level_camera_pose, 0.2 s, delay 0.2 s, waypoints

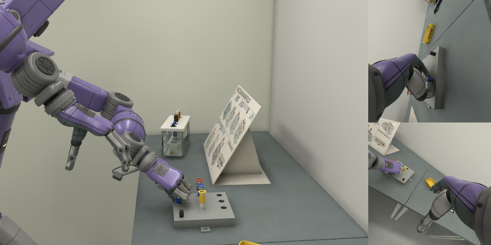R -189 298 781, 0 100 0, 100 0 6, 96, tips 15 -12 123, 21 106 124, 4 106 125, -13 107 122. L -12 508 1023, 49 83 26, -64 14 76, 5, tips 17 -30 107, 18 -57 109, 6 -43 73, -10 -40 66. Base. Camera 537, 0 26 97, 100 2 0
R453574445500600500600500506096t500500500i500500500m500500500r500500500 L497627506549583526436514576005t500500500i500500500m500500500r500500500 B500500500

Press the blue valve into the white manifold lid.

L497626506550583525438514577001t500497499i500502498m500500499r500500498
